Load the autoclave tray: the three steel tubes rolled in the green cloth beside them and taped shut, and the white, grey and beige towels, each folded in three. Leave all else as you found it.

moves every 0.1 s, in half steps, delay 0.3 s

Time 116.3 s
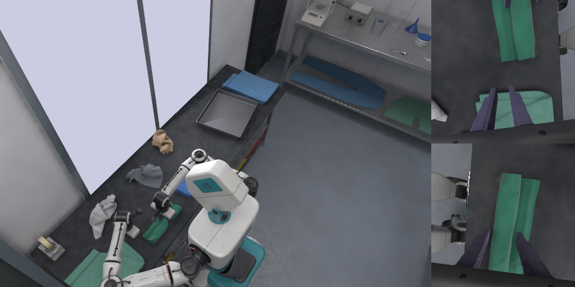C551 R445900429500600500416500555056e490830489 L405892400500600500584500445025e409824325

R499502532500500500495 L530510527
R499502540 L533510532
R500500547500500500495 L533510534
R500500549e522494526 L533510532498500498500
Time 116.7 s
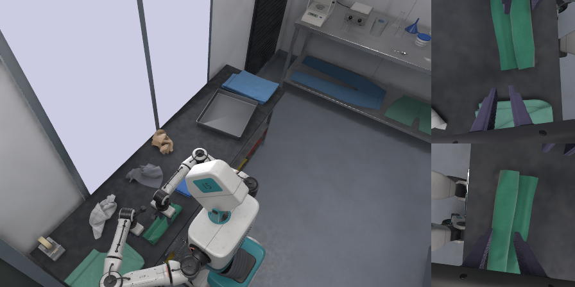C551 R445899431500600500416500555046e491829490 L410894404500600500584500445025e407824329

R498500546500500498495e521492522 L531510530
R499500542 L528512527
R500502536500500500495 L524514526
R501502529500500500500 L521512522e500500526
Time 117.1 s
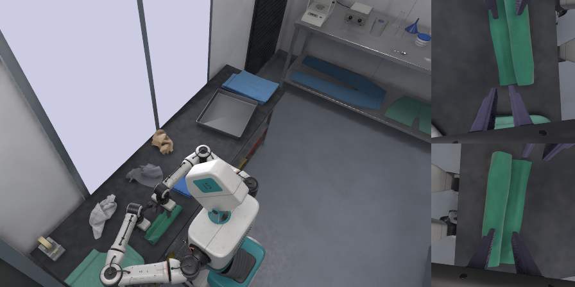C551 R445900441500600500416500555036e496829496 L417896411500600499583499445025e406825338

R503502521 L515512517e499498516
R502506513 L510516512
R501512504 L505520507
R500516500 L503518505
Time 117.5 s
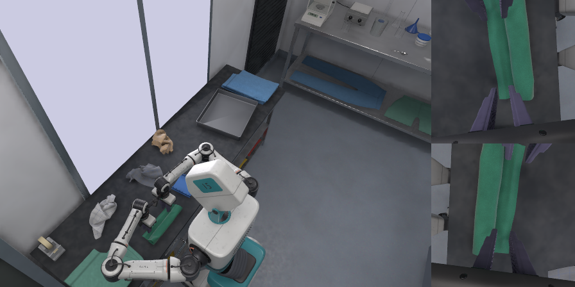C551 R444900449501600500416501555026e499829500 L422899417501600499583499445025e405826345

R500516500 L503516505
hold
hold
R500500500
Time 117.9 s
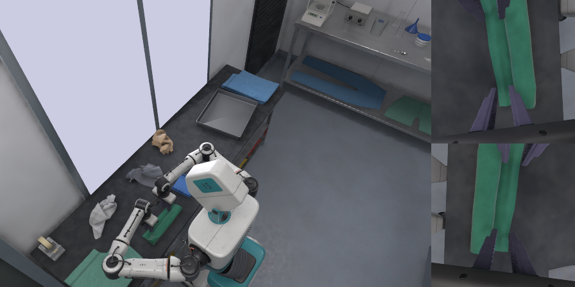C551 R445902451501600500416501555026e500830500 L424902419501600499584499445025e405827347

hold
L500502500
R500504500 L500504500
R502508500 L500508498
R502510500 L502510498
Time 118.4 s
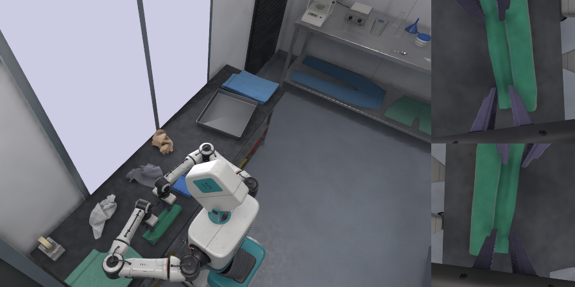C551 R445903451501600500416501555026e500831500 L424903419501600499583499445025e405828348

R502512498 L502512498
R500512498 L502512498
R500512498 L502510498
R500508498 L502508500
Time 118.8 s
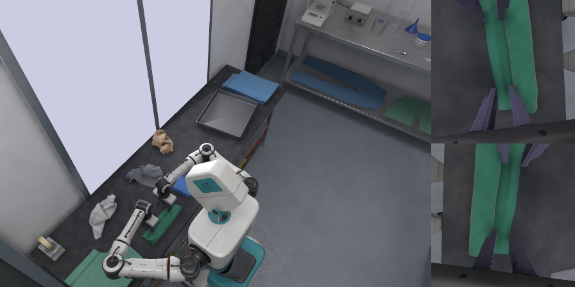C551 R445905451501600500416501555026e500831501 L424905419501600499583499445025e405828347

R502506498 L500508500
hold
R500502500
R500502500
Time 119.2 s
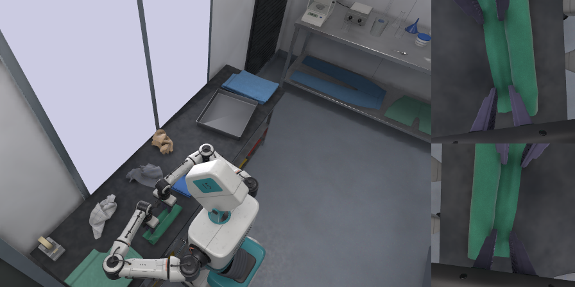C551 R445907450501600500416501555026e500833500 L425907419501600499583499445025e405830348

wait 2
R500504500 L500502500
R500508500 L500506500
R500510500 L500508500
R502512500 L502510500
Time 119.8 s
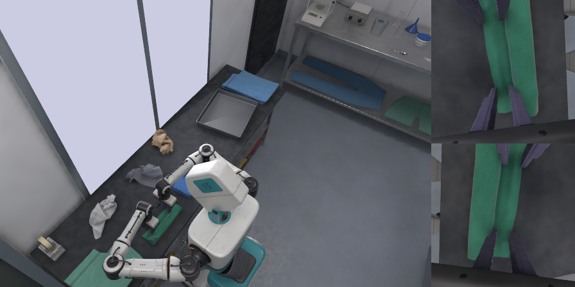C551 R445907450501600500416501555026e500833500 L425908419501600499583499445025e405830348

hold
R502512500500500498496 L502508500500500500497
R502510498
L502508498
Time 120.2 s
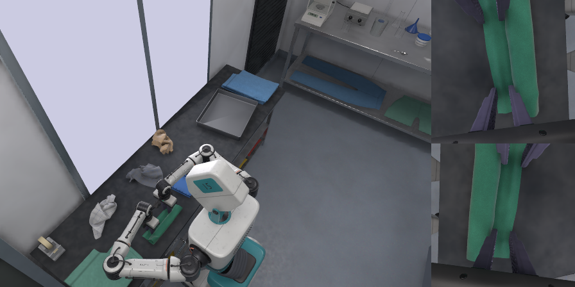C551 R445908450500600500416500555026e500833500 L425908419500600499584500445024e405830348

hold
hold
hold
R502510498498500500494 L502506500498500498495
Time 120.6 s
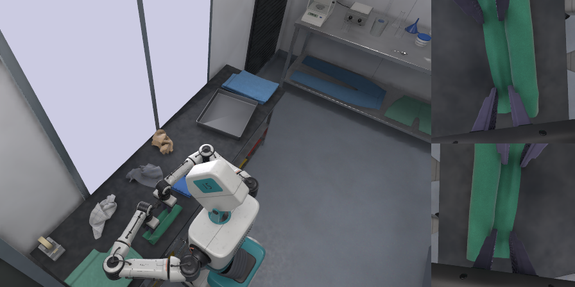C551 R445908450500600501416500555023e500833500 L425908419500600500584500445022e405830347

hold
R504510499500500498495 L502508498500500500495
hold
L505508497
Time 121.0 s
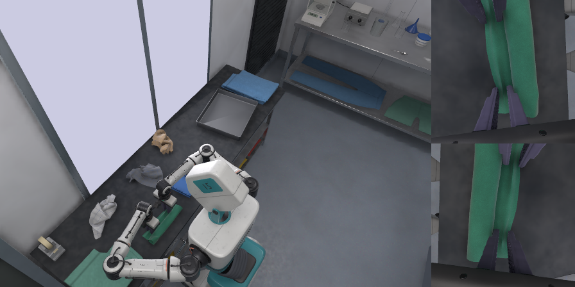C551 R445908450500600500416500555018e500833500 L425908419500600499584499445017e405830348

R504510499
R504510499498500498496 L503510496498500498497
hold
R504510499500500498497 L502510498498500500497
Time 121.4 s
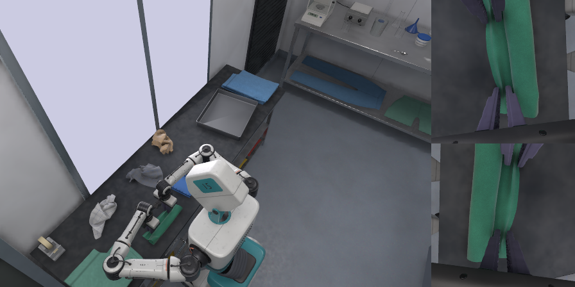C551 R445908450500600500416500555013e500833500 L425908419500600500584500445012e405830347

L503510496
R504510499500500498495 L505510497
L505510497500500498495
R504510499
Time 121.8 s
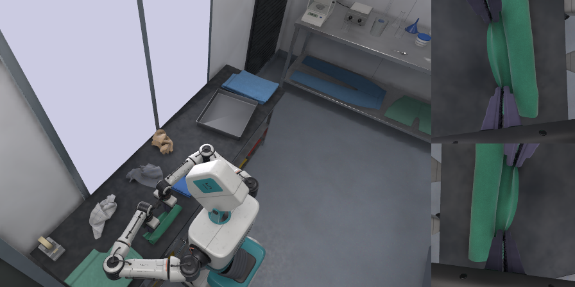C551 R445908450500600500417500555003e500833500 L425908419500600499584500445004e405830347

hold
hold
hold
hold
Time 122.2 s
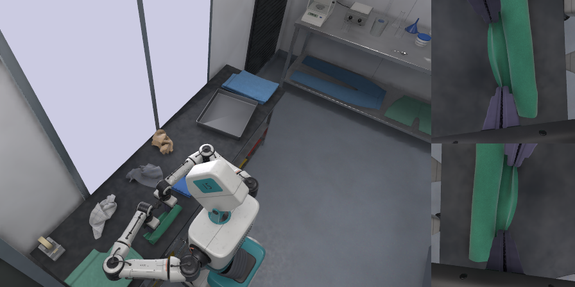C551 R446908450500600500417500555002e500833500 L425908419500600500584500445002e405830347

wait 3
R504508499 L503506496
R504504499500498500500 L503502496498502500500
R504498499 L503498496
R504494499500500500500 L503492496500500502500
R502488500 L502486500502500502500
R502486500502500502500 L500486500
R502488500 L500490500502500502500
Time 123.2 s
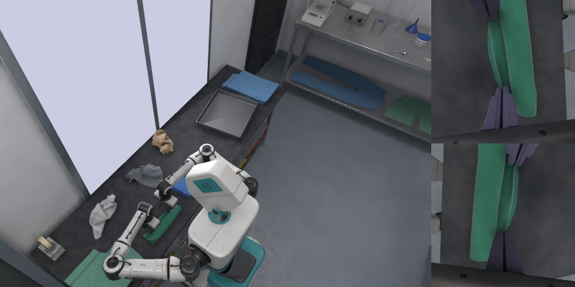C551 R446908450500600501416500554002e501833501 L426908418500600499583500445002e405830347

R500490500502500502500 L502490498
R502492498501500504500 L502490498504500503500
R504494499503500505500 L502492498503500505500
R504494499503500505500 L505494497503500507500
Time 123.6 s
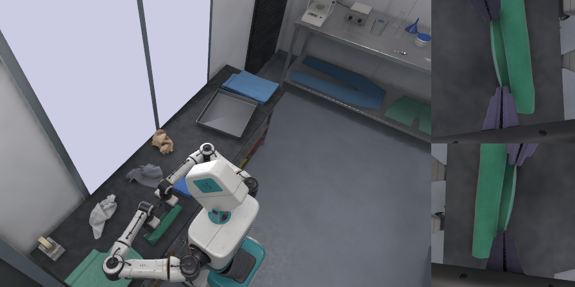C551 R447905450499600501416498555002e501832501 L426905418498600501583502445002e405829346

R505494497505500507500 L505494497505500507500
R507494495505500507500 L505494495505500507500
R507494493505500507500 L507494495505500507500
R507496495505500507500 L507496495505500507500
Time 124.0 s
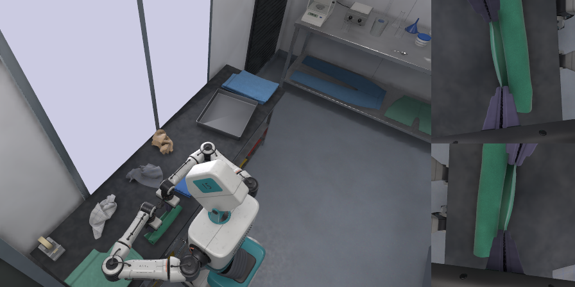C551 R447903449495600503416494554002e502831502 L427903418494600503583506445002e405828345

R507496495505500507500 L507498495505500507500
R507498495505500507500 L509498495505500507500
R509500495505500507500 L509500495505500507500
R509500495505500507500 L507500493505500507500
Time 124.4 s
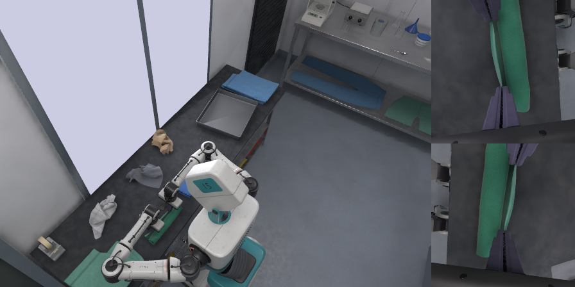C551 R449902448489599507417487554002e502829502 L428902417489599507583513445002e405827344

R509500493505500507500 L510502491505500507500
R509502493505500507500 L509502493505500507500
R509502493505500507500 L509500493503500507500
R509500493505500505500 L509500493503500507500
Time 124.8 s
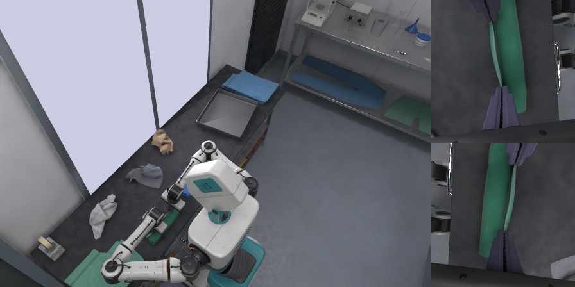C551 R451902447483598511418480554002e503829503 L430902415483598511582520446002e405827343

R509500493505500505500 L509500495505502507500
R507500495503500505500 L507502495503500505500
R507500495503500505500 L507502495503500505500
R507500497501500504500 L505500495
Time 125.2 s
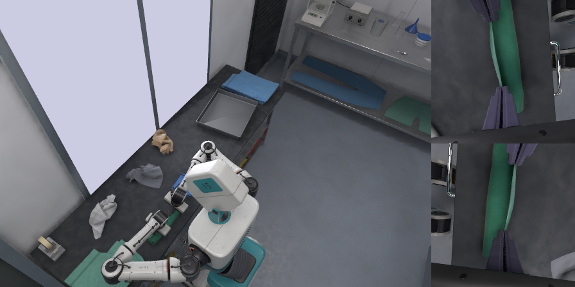C551 R453902446479597514419474553002e502828502 L432902414478597514580526446002e405828342

R505500497501500504500 L505500497502500502500
hold
hold
hold
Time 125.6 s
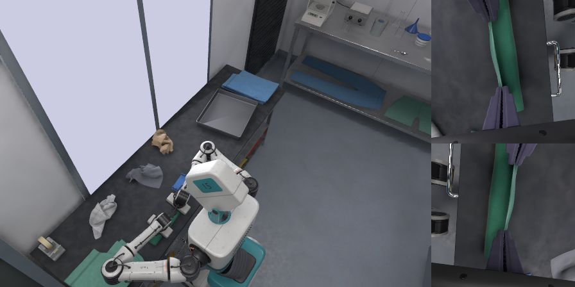C551 R454902445475596516420470552002e502828502 L433902413476596516579529447002e405828342

R500500498 L502500498
R503500496502500500500 L505498497502500502500
R505500497 L505498495
R505500497 L505500495
R505498497 L505500497
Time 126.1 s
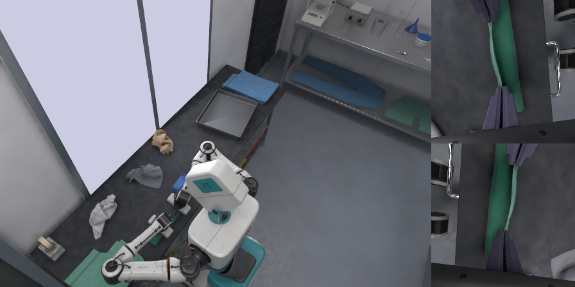C551 R455902444475595516420470552002e502828502 L434902413475595516579530447002e405828343

R505498497 L505500497
hold
hold
hold
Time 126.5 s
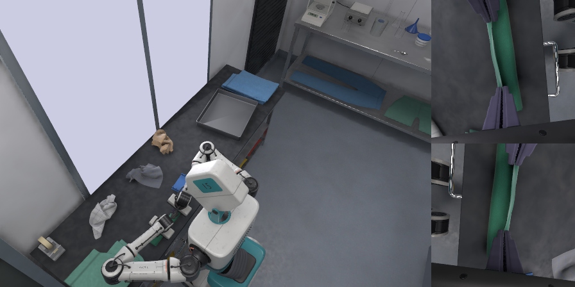C551 R456902444475595517420470552002e501828501 L435902412474595517579531447002e405828343

R498500500500500500515 L500498502500500500515
R498498502498500498516 L498496502498500498516
R498496502497500495500 L495496503497500495500
R495496503497500495525 L495496503497500495525
R495496503497500495500 L495496503497500495500
R495496503495500493509 L498496502495500493509
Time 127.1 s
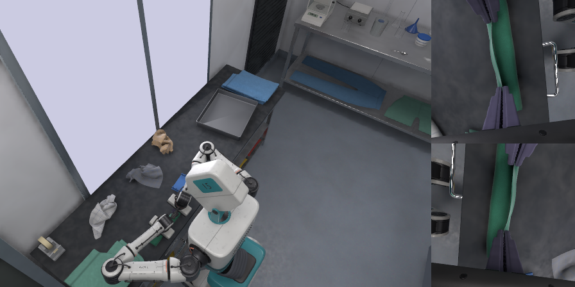C551 R456902443475596517420470552002e501828501 L435902412475595516579530447002e405828343

R495496503495500493500 L498498502495500493500
R497498504495500493500 L495498503495500493500e500488500
R498502502494500489500 L495502503494500489500
R498506502490500486500 L498504502490500486500
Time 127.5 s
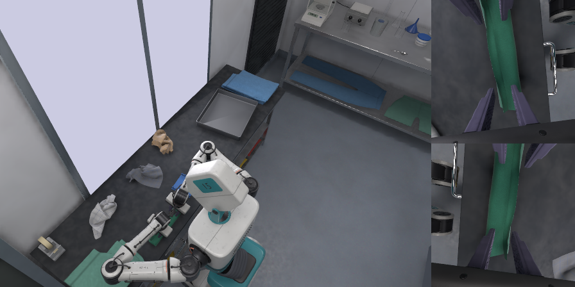C551 R455901444480597514419475553036e502828502 L434901413479597514581525446036e405827342

R498508500489500484500 L498506500489500484500
R498506500487500484500 L500506502489500482500
R498506500489500484500 L500506500489500484500
R500504502492500488500 L500506500492500488500
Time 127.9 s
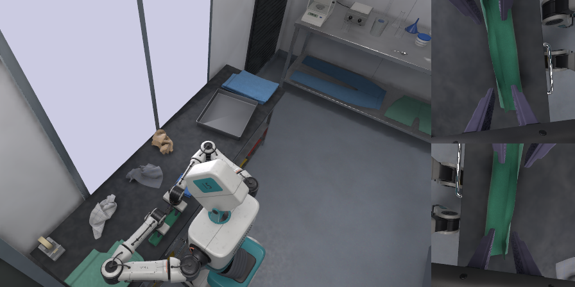C551 R454901445488599509417485554036e502829502 L433901413487599508582515445036e405826342

R500502500495500493500 L500502500495500493500
L500500500
hold
hold
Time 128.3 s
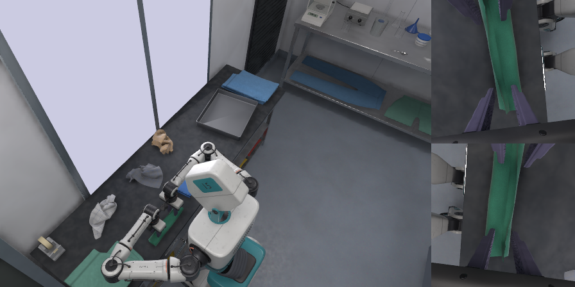C551 R454902445499600501416499555036e502831502 L433902413499600501583501445036e405827344

R502502498 L504502501
R503504494 L506504499
R503504492498500498500e496496497 L506504499498500498500
R503502492 L506504499
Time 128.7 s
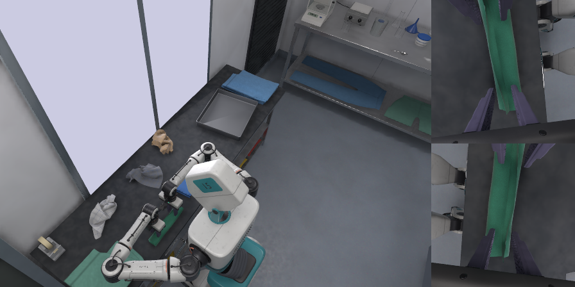C551 R454902445501600500416501555036e502831502 L433902413500600500583500444036e405827344

R505502495 L509502497
R509502493 L511500494
R511502494 L511500494
R512500492 L510500491
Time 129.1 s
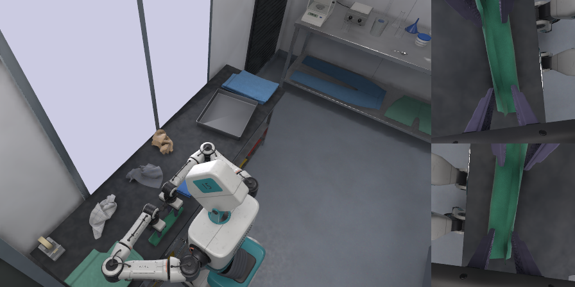C551 R454903443502600499416502555036e501831502 L434903413501600499583499445036e405828345

R514500492 L512500492
R514500490 L514500490
R514500490 L514500490
R514500490 L514500490
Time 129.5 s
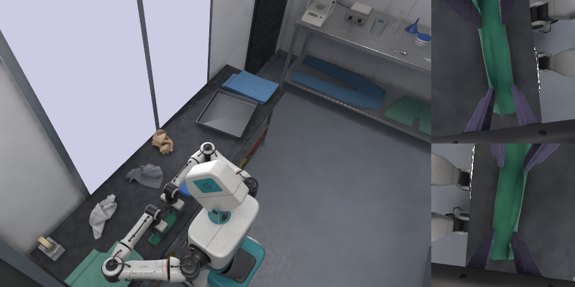C551 R457903442501600499416502555036e502831502 L437903412501600499583499444036e405828344

R514500492 L512502492
R512500492 L512502492
R510500491 L512500492
R510500491 L509500493
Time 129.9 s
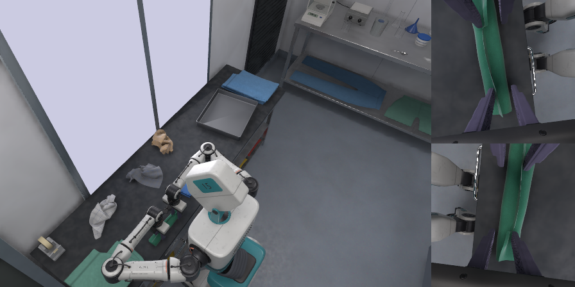C551 R460903440501600499416502555036e502831502 L440903410501600499583499445036e405828343

R509500493 L509500495
R507500497 L507500495
hold
hold
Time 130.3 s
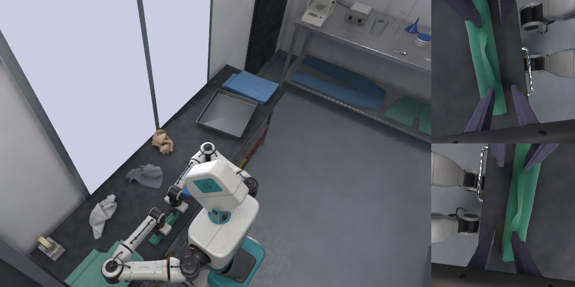C551 R462903438501600499416502555036e502831502 L442903408501600499583499445036e405829343

hold
L500492500
L498482500
L496474499
L496472497500500502500
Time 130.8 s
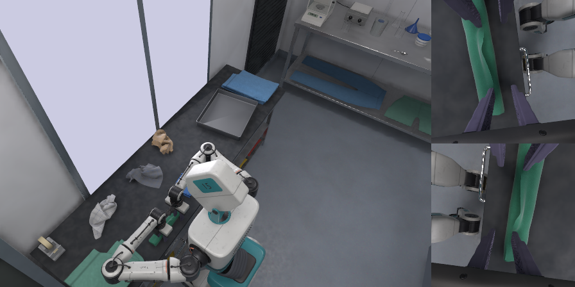C551 R463903438502600499416502555036e502832502 L443903407501600499583499444036e405829343

L497472495502500502500e501478492
L495470495502500502500
L487468494502500502500
L479466492501500504500
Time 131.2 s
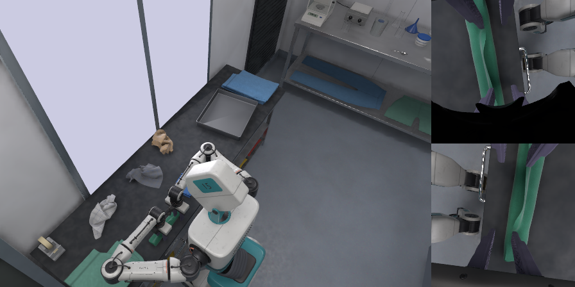C551 R463903438502600499416502555036e502832502 L443898407501600499583499445036e405826342

L466462484503500507500
L455460480505500507497
R500500498 L441458476507500507500
L432456472507500509500
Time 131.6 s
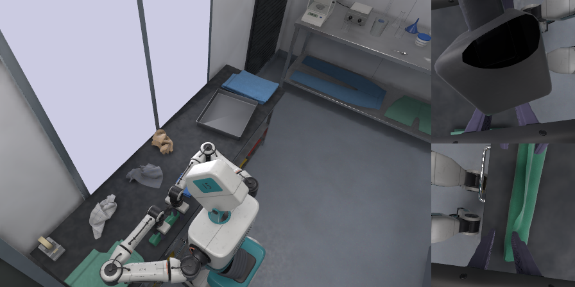C551 R463903438502600499416502555036e502831502 L440891406498600501583502445036e406822339

L424456469506500511500
L418458468506500513500
L414460467508498514500
L412462467508498514500
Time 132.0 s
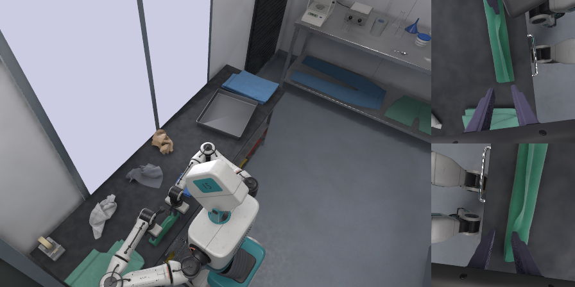C551 R463903438502600499416502555036e502832502 L428882400492600506583509445036e409820325

L412468469508500514500
L414474469508500514497
L420480472508500512500e523504461
L425486475506500511500e520502469
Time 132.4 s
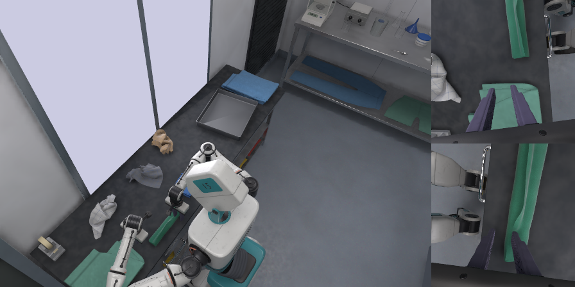C551 R463903438502600499416502555036e502832502 L409873393483598511582520446033e414820311

L426492479506500511500
L426496481506500511500
L426496481506500511500
L424496481506498511500
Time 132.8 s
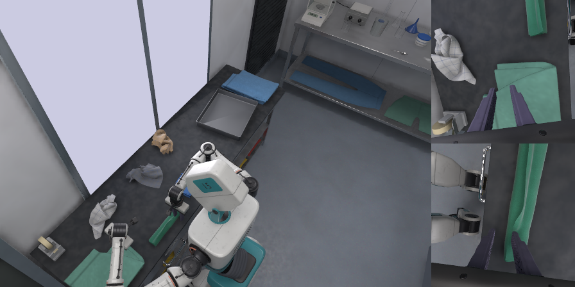C551 R463903438501600499416502555036e502831502 L392868386475595517579530447030e419821303

L422496483508498512500
L420498484508500512500
L418498484506500511500
L419496486506500511500
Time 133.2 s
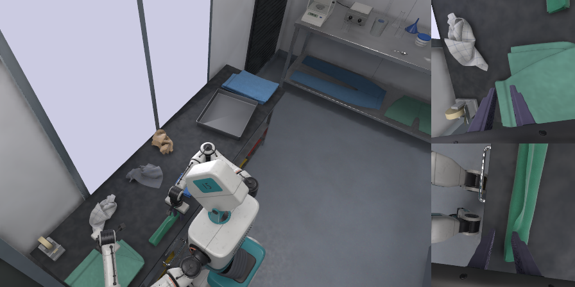C551 R463903438501600499416502555036e502831502 L376867382468592521577538449030e422823299

L421496487508500512500
L423496487508500512500
L425498487506500511500
L429496490506500511500
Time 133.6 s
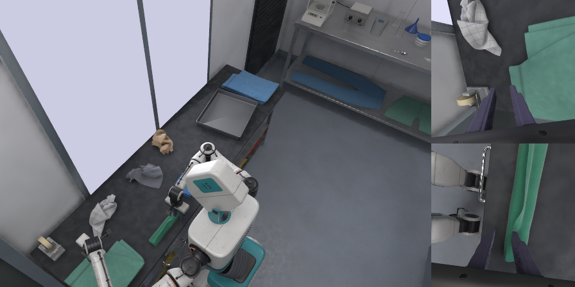C551 R463903438501600499416502555036e502831502 L358867378461588526574547451030e422825298

L435496491507498509500
L441498490505498509500
L447498491505500507500e492494513
L455498492505500507500
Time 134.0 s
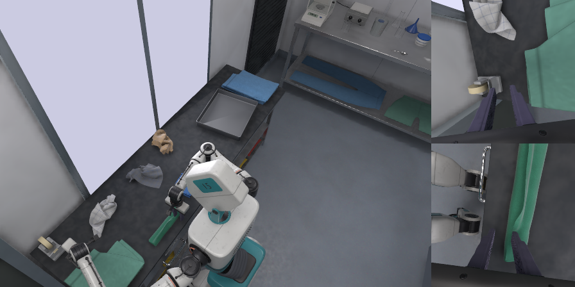C551 R463903438501600499416502555036e502831502 L342866375455584530570555453030e421825300

L463496494
L472500495501500504500
L484500499
L496500499
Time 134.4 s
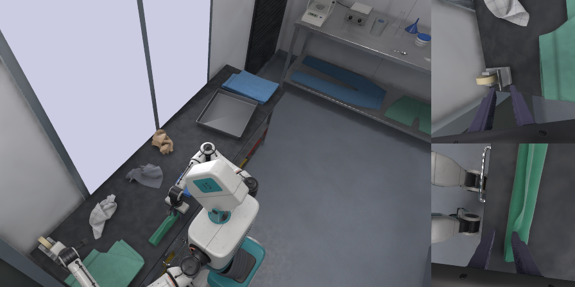C551 R463903438501600499416502555036e502831502 L330866373451580533567560456030e419825302

hold
hold
L497508506500498500497
L494514513500498500494
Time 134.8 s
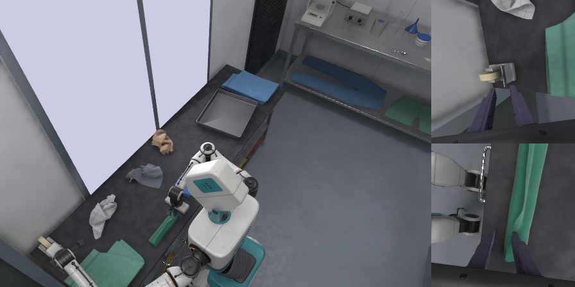C551 R463903438502600499416502555036e502831502 L326866372449579534566561456030e418825303

L491520517
L489522518502500500496
L489522516
L491522515500498500500
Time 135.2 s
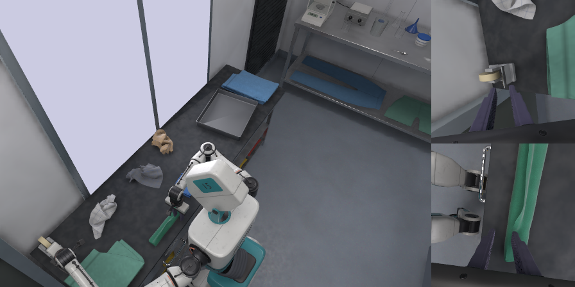C551 R463903438502600499416502555036e502831502 L326867373449579534566561456027e418825304

L490518512500498500500
L490516509
L491514507
L491514507
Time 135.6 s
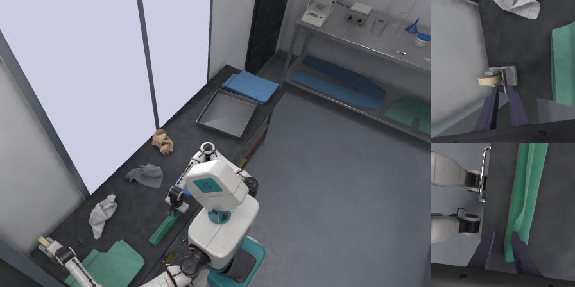C551 R463903438502600499416502555036e502831502 L323872377449579534566561457020e416826307

L491514507
L491514505
L491512503
L493508505
